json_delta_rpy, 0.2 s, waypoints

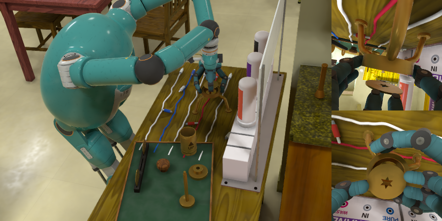R 499 15 105, 1 0 -100, -29 96 0, 46, tips 0 -33 131, 12 30 131, -12 30 130. L 497 20 84, 28 -85 -45, 92 37 -14, 71, tips 0 43 147, 12 -40 149, -12 -51 147. Base. Camera 901 -1252 1046, -34 71 -62, 93 37 -9

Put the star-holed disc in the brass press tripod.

{"right": {"position": {"x": -0.2, "y": 1.2, "z": -5.1}, "grip": 0.25, "thumb": {"thumb_x": 0.0, "thumb_y": 4.0, "thumb_z": -2.0}, "index": {"index_x": 0.0, "index_y": -3.6, "index_z": -0.8}, "middle": {"middle_x": 0.0, "middle_y": -2.1, "middle_z": 0.1}}, "left": {"position": {"x": -0.1, "y": 0.0, "z": 0.1}, "grip": 0.45, "thumb": {"thumb_x": 0.0, "thumb_y": -17.2, "thumb_z": -1.7}, "index": {"index_x": 0.0, "index_y": 23.3, "index_z": -3.9}, "middle": {"middle_x": 0.0, "middle_y": 0.4, "middle_z": 0.0}}, "base": {"forward": 0.0, "left": -0.2, "turn_left": 0.0}}
